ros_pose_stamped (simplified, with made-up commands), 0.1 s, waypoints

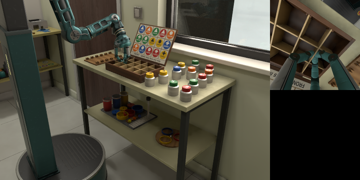R 427 -70 35, 1 -3 -100, -14 99 -3, 0, tips 0 -11 152, 6 3 151, -5 3 151. Base. Camera -319 -1275 498, 51 75 -42, 82 -57 -1
pose: {position: {x: 0.4272, y: -0.0701, z: 0.0351}, orientation: {x: -0.071, y: 0.997, z: -0.015, w: 0.002}}
gripper: {position: 0.0000}
thumb: {thumb_x: 0.0000, thumb_y: -0.0111, thumb_z: 0.1522}
index: {index_x: 0.0056, index_y: 0.0032, index_z: 0.1505}
middle: {middle_x: -0.0054, middle_y: 0.0031, middle_z: 0.1514}
base: {forward: 0.0000, left: 0.0000, turn_left: 0.000}

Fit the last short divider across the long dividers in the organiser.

pose: {position: {x: 0.4272, y: -0.0701, z: 0.0340}, orientation: {x: -0.072, y: 0.997, z: -0.012, w: -0.004}}
thumb: {thumb_x: 0.0000, thumb_y: -0.0121, thumb_z: 0.1522}
index: {index_x: 0.0056, index_y: 0.0032, index_z: 0.1506}
middle: {middle_x: -0.0054, middle_y: 0.0031, middle_z: 0.1515}
base: {forward: 0.0002, left: 0.0000, turn_left: 0.000}
